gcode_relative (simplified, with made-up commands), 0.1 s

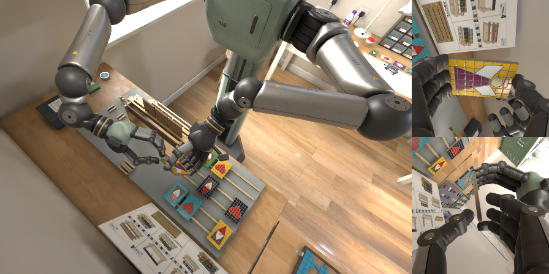R 627 77 1191, -31 86 -41, -77 2 64, 16, tips 0 -18 145, 23 16 147, 0 16 146, -23 17 147. L 606 145 1168, 79 -13 -60, 56 -24 79, 83, tips 0 53 145, 23 -48 146, 0 -48 146, -23 -48 147. Base. Camera 776 296 1742, -45 -23 -86, -60 79 11

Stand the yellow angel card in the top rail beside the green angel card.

T1 G91 G1 X-3.3 Y11.1 Z-6.0 A0.7 B-0.3 C1.0 S12.0
T2 G91 G1 X0.0 Y0.0 Z0.0 A0.0 B0.0 C0.0 S67.8
